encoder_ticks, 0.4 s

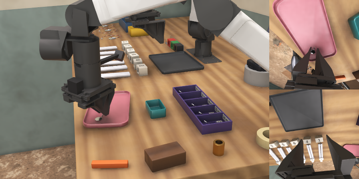R joints 23 2 104 75 89 19, 268 -195 117, -3 0 -100, -6 100 1, 75. L joints 20 51 53 72 87 62, 490 95 24, 5 -6 -100, -66 75 -8, 18. Camera 529 770 368, -16 -90 -40, -98 20 -5
2305,2067,3233,2906,3063,2268,75,2275,2634,2649,2866,3043,2748,18

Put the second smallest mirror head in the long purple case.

2305,2067,3233,2906,3063,2268,75,2275,2634,2657,2858,3043,2748,18
